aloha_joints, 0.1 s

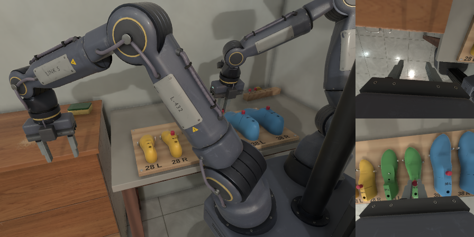R joints -40 23 4 109 -30 59 70, 371 -7 137, 20 -4 -98, -18 -98 0, 13. L joints 17 21 -34 77 -2 71 -58, 376 560 130, 0 0 -100, -18 -98 0, 60. Torso joints 402. Base. Camera -195 458 499, 79 -38 -49, -45 -89 -3
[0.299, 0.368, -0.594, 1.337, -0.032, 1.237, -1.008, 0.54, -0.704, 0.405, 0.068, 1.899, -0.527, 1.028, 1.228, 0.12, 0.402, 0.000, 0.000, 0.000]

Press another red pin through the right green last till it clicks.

[0.299, 0.368, -0.594, 1.337, -0.032, 1.236, -1.008, 0.54, -0.703, 0.406, 0.067, 1.899, -0.527, 1.025, 1.227, 0.00, 0.402, 0.000, 0.000, 0.000]
